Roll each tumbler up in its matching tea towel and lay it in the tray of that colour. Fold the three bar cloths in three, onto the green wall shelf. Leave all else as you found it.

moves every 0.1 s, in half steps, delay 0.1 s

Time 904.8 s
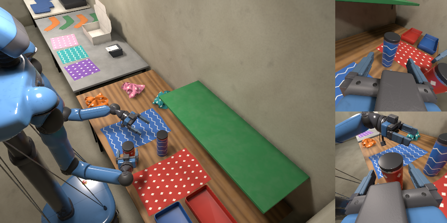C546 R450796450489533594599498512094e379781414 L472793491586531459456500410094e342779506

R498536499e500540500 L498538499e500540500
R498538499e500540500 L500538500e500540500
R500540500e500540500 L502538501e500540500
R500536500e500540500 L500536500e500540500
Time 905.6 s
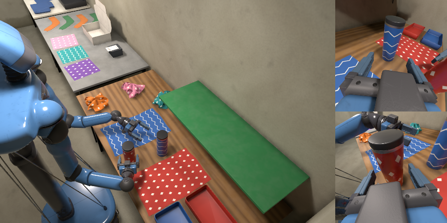C546 R450811450489533594599498512094e379797414 L472807491586531458456500410094e343796507

hold
hold
R500506507
R499510516
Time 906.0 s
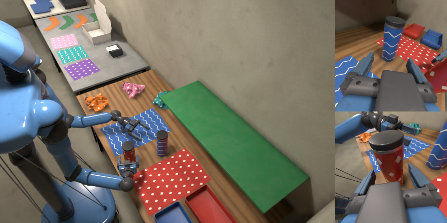C546 R450811450489533594599497512094e379797414 L472807491586530459456500410094e343795506

R498514522501500503500
R500516526
R499518528502500501500
R499518528502500501500
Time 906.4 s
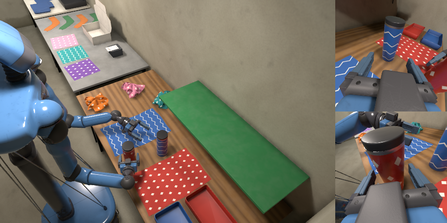C546 R450814455489532594599499512094e378797414 L472807491586531459456500410094e343795507

R500514522501500503500
R500510514501500503500
R500504507
hold
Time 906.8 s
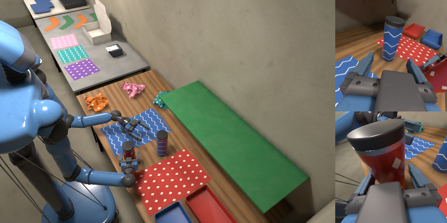C546 R449817460488531594599500513094e377797414 L472807491586531459456500410094e343795507

hold
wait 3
R498500499
hold
hold
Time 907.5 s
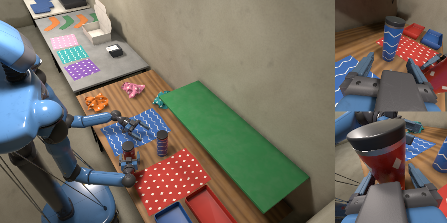C546 R449817460488531594599500512094e377797414 L472807491586531459456500410094e343795507

hold
R499500502500500500494
hold
hold
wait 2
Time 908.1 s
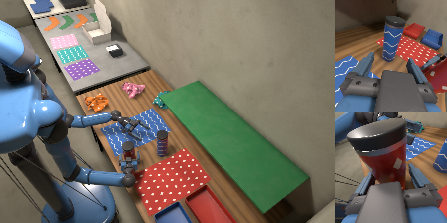C546 R449817460488531594599500512094e377797414 L472807491586531459456500410094e343795507

R500498500500500500494
hold
R500500500500500500494
hold
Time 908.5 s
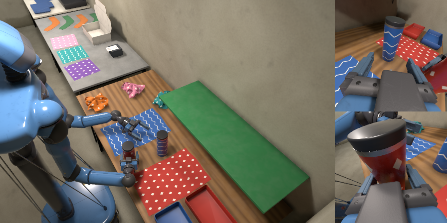C546 R449817460488531594599500512082e377797414 L472807491586531459456500410094e343795507

R501500498500500500494
hold
hold
hold
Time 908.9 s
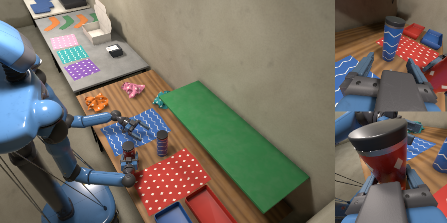C546 R449817460488531594599500513075e377797414 L472807491586530459456500410094e343795507

hold
R510482499496504500500 L503502499
R523468498491506499500 L507504497
R537474495483504494500 L510506495
R544490490476502489500 L512508496
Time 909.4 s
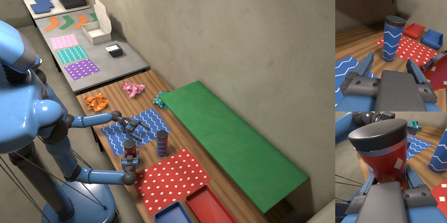C546 R453813459491536593600500510075e378797414 L473807491586530459456500410094e343795507

R549500486474500485500 L515508495
R549504484472498484500 L515508495
R547506483471498486500 L515508495
R546508480471498486500 L513506494
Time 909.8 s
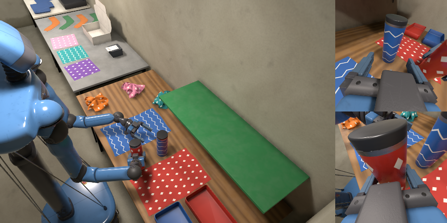C546 R463813456495556583599492511075e387797413 L477809490586531459456500410094e346794507

R545508479472498484500 L513504494
R543506478472498484500 L513506494
R544506476471498486500 L515506495
R541508477471498486500 L516504494
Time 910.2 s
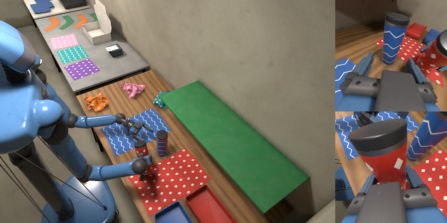C546 R473815451501573569597484516075e395796413 L480811488586531459456500410094e349794506

R540508475471498486500 L516504494
R538506474472496489500 L514504493
R536506473469494492500 L514502493
R536506473468492494500 L514502493
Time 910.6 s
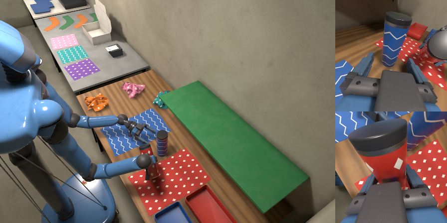C546 R482817446506586551595479523075e402795414 L483812487586530458456500410094e353793506

R536508473470492495500 L513504494
R537508472470492495500 L515504495
R537508469470492495500 L516502494
R535508468470492495500 L514502493
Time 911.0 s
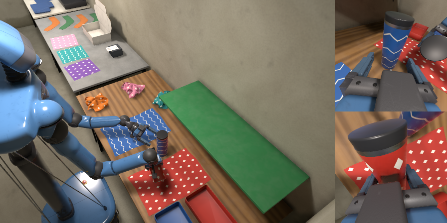C546 R491820440507595529593483533075e411792416 L487813485586530458456500410094e356791506

R534510469468492494500 L514502493
R533512471468492494500 L514502493
R532512473470492495500 L513502491
R531514474470492495500 L514502493
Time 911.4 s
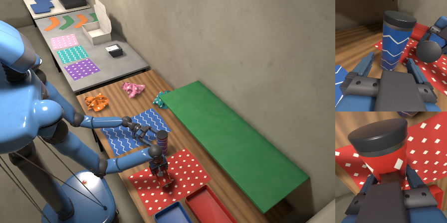C546 R498823433510599507590488543075e417790418 L490814484586531458456500410094e360790506

R528516475468492494500 L515502491
R524518477468492494500 L515500491
R524520482470492495500 L514500493
R519522486473492494500 L514500493
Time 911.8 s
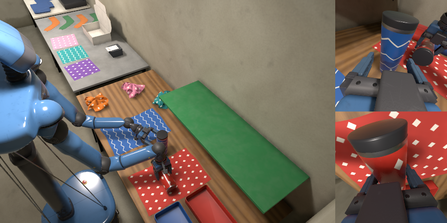C546 R504827428514598484586496550075e420789421 L494814482586530458456500410094e363788505

R513526491483494496500 L513502491
R505528496494498498500 L513500491
R501522498 L512498493
R500514500 L508498495
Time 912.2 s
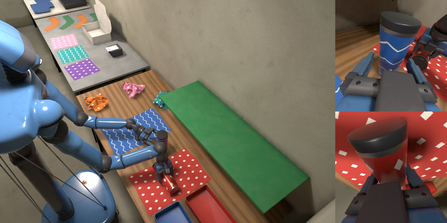C546 R507833426516595474585500553075e421788423 L497814480586530458456500410094e367787504

R500504500
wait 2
L500500500
hold
R500500500 L505500496
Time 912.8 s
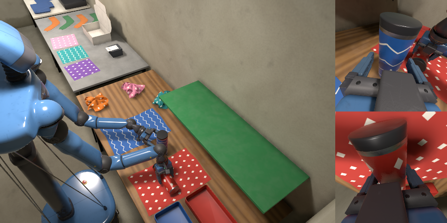C546 R507835426516595474585500553075e420788423 L498814480586531459456500410094e368786504

R500502500 L510502495
R500506500 L517506492
R500508500 L521508490
R500512500 L524508489
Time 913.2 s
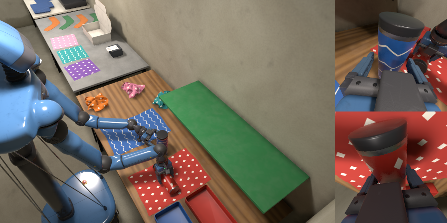C546 R507835426516595474585500553075e421788423 L500815478586530458456500410094e371784504

R500516500 L521510490501500503500
R498516499 L517508492
R498518499 L515506495
L511504498
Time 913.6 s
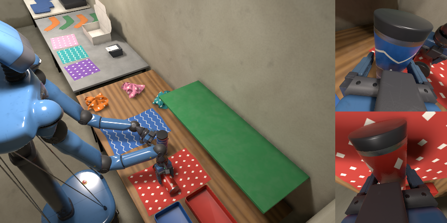C546 R507835426517595474585499553075e421788423 L504816476585531459456500410094e376781503

L506502499500500500500
L503502499
hold
hold
hold
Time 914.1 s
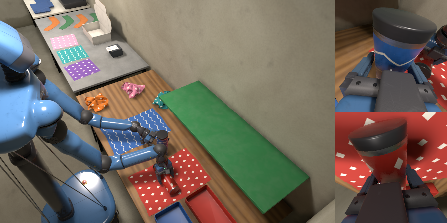C546 R507835426517595474585499553075e421788423 L505817476586531459456500410094e377780503

L504504500
L507504500
hold
hold
hold
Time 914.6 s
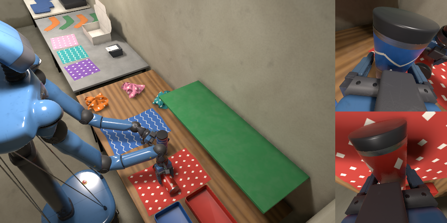C546 R507835426517595474585499553075e421788423 L505817476586531459456500410094e378780503

R500510500
R498502499
R500502500
hold
hold
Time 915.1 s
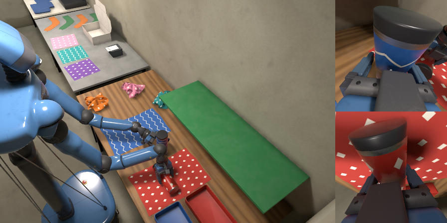C546 R507835426516595474585500553075e420788423 L506817476586531459456500410094e378780503

hold
R498502499500500500519 L500500500500500500494
hold
hold
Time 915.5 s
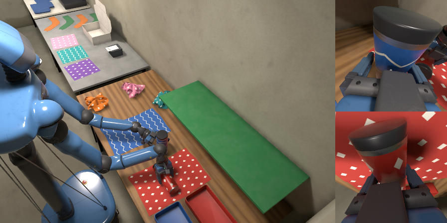C546 R507835426516595474585500553075e420788423 L506817476586531459456500410094e378780503

hold
R500502500 L500500500500500500494
hold
L498498499500500500494
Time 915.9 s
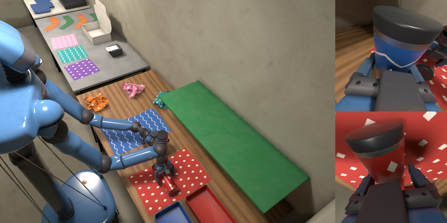C546 R507835426516595474585500553094e420788423 L506817476586531459456500410082e378780503

hold
L500498500500500500494
hold
hold
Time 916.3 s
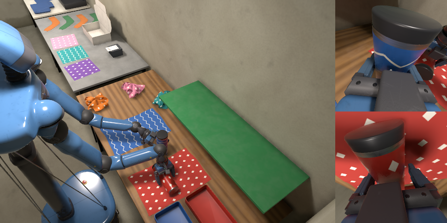C546 R507835426516595474585500553094e420788423 L506817476585531459456500410077e378780503

hold
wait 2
L496496500
hold
L497496501
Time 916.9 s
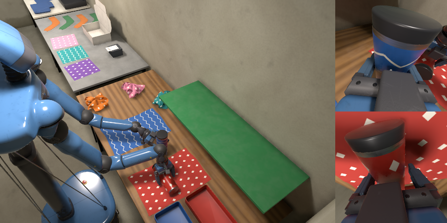C546 R507835426516595474585500553094e420788423 L505817476585531459456500410077e377780503

hold
hold
L496496500
R498492499 L486482503501500503500
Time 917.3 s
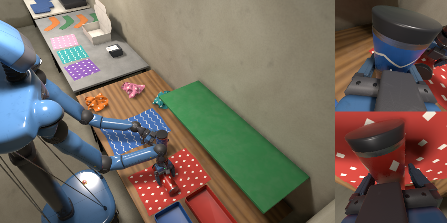C546 R507835426516595474585500553094e420788423 L505817476585531459456500410077e377780503

R498482499 L473468509505502508500
R497472501501500498500 L455474521513502513500
R499464502 L442488532520504517500
R498464503501500498500 L438500541522506521500
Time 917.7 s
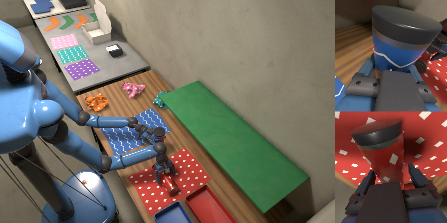C546 R507831426517595474585499553094e420788423 L498812479582541460455503411077e371784504

R498464503 L439506547524506522500
R495466504501500498500 L438508548526506522500
R495466504 L437508550526506522500
R490470508504500498500 L440508549525506523500
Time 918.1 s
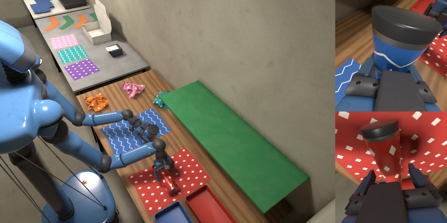C546 R506823427518595475585498553094e421788423 L484814490572560466450512414077e363788506

R487474513509500497500 L443508549525508523500
R478482516515498498500 L446508546526508522500
R469488518519498500500 L451508542526508522500
R458490521522498500500 L455506537524508525500
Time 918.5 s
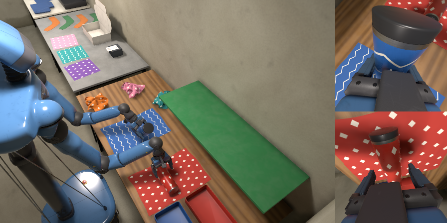C546 R503818430520597484584492554094e419789422 L472816500559577477444519420077e360790507

R452492524522498500500 L457506534522508526500
R449494524522498500500 L461506532519510526500
R446496525522496500500 L461508532520510527500
R444496524522496500500 L463508531520510527500
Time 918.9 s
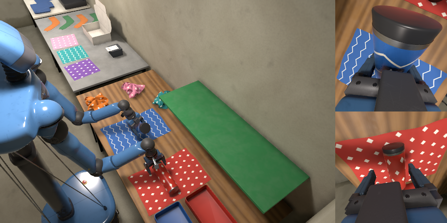C546 R492817435521598500583482553094e411792420 L463817508542590487435520426077e362789508

R444496524521498501494 L464510529518510528500
R444500524512500503500 L464510529518510528500
R444504521504500505500 L466510528519510529500
R445506519500498504500 L468512527519510529500
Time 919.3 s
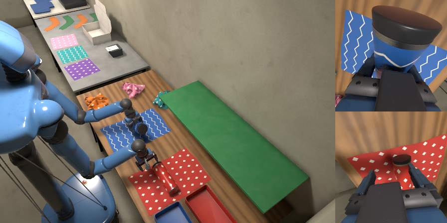C546 R480816441520597512583477551094e400795417 L455820515522598499427516434077e366787509

R443508518497500505500 L469514526519508526500
R443512518497500505494 L472514522519508526500
R444516517497500505500 L473516520519510526500
R445518515498500506494 L475518517519510526500
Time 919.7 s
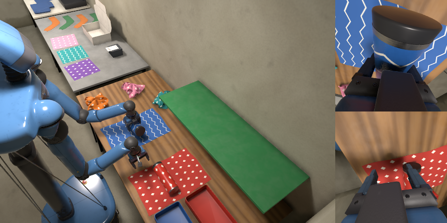C546 R467819445516598510583481552082e391797416 L448823521501599513420508441077e370785508

R445520515498500506500 L477520514519508526500
R445522515497500505494 L481522511515506521500
R447524516497500505500 L488524507509504513500
R447524516497500505494 L493524503503502507500
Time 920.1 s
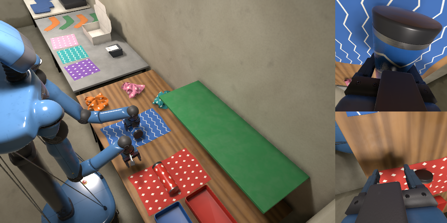C546 R455823448512599507584486552070e382797414 L444829524485596525416501446077e373783506

R448524514497500505500 L494522501
R460520510500500504494 L497518501
R472514506 L498512499
R486506503 L501504498
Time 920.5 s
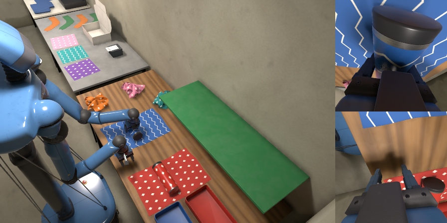C546 R446828451509599506584489552058e376797410 L443834524483595526415499447077e373783506

R494502501499498502500
L500498500
R500498500500500500500
hold
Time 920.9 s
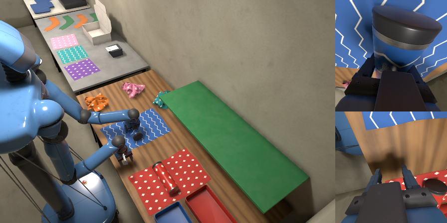C546 R445829451509599505584490553058e375797409 L443834524483595526415500447077e373783506

R500500500 L498500499
L498502499
hold
hold
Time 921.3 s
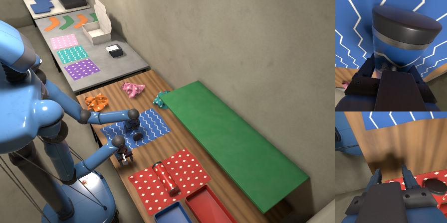C546 R445829451509599506584490553058e375797409 L443835524483595526415500447077e373783506

hold
L500498500501500498517
hold
hold
hold
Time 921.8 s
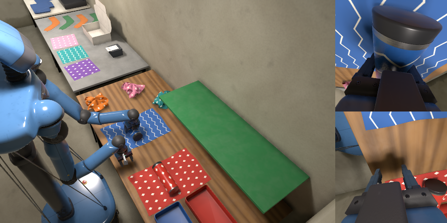C546 R445829451509599506584490553058e375797409 L443835524484595526415500447077e373783506

hold
hold
hold
hold
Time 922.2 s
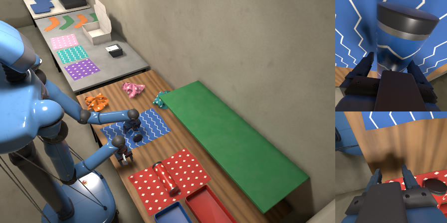C546 R445829451509599506584490553058e375797409 L443835524484595526415500447094e373783506

hold
hold
R496498507500500500497 L501490498496500495500
R491500513 L504478498491500487500
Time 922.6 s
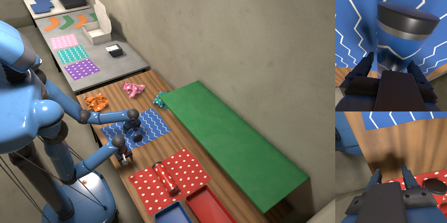C546 R444829451509599506584490553058e375797409 L443834524484595526415501447094e373783506

R487500520 L505468496489502481500
R482500524499500502500 L506464494485502476500
R481500526 L506464494483500475500
R483502527499500502496 L505466496483500475500
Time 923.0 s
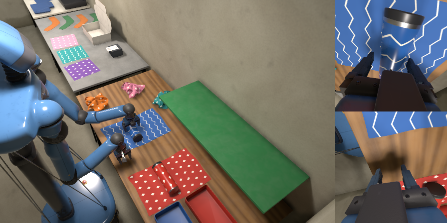C546 R441829456508600505584490553055e375797409 L444827523500599516416508447094e368786507

R483502527 L506470494482502472500
R483502527499500502500 L503474495484502473495
R483502527 L490480501491502480500
R483504527501500503497 L474484507499500487494
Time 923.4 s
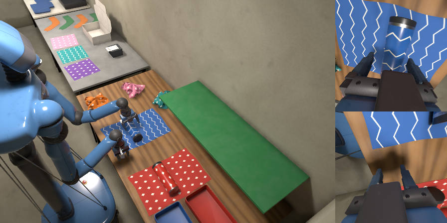C546 R438830462507600504584492553051e377797409 L445821522519598504418519446094e360790509

R481504526 L448490514504500493500
R481504526499500502500 L426494519510500499500
R481504526499500502500 L415496521512500503494
R481504526498500503500 L413498520511500505500
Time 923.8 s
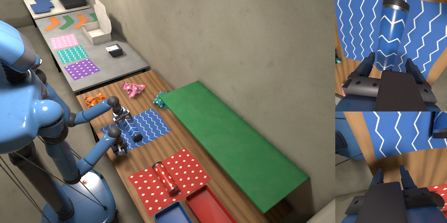C546 R434831468506600503585493553048e379797410 L432819525524597508419524447083e348794508

R482508524498500503500 L413504513503500509494
R484510525500500504500 L413514506497500515500
R484510525500500504500 L417530499493500519494
R483512522498500503500 L422546495490500520500
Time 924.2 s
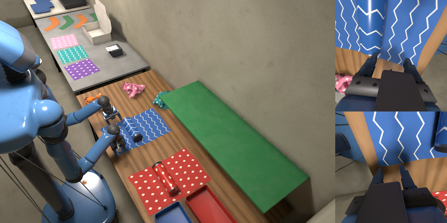C546 R430833473503600502585496553048e381797412 L413821528516598510417519448071e334797507

R483512522498500503500 L429554492488500519494
R483512522498500503500 L436558492489500517500
R486510517 L453548491491500513494
R491508511499500502500 L468534494496498509500
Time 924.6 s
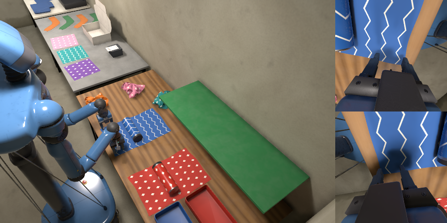C546 R426835478501600500585499553048e383797414 L398833526503600502415503447059e324797504

R497504505 L486516496500500504494
L497504498499500502500
L500500500500500500496
L500500500500500500500
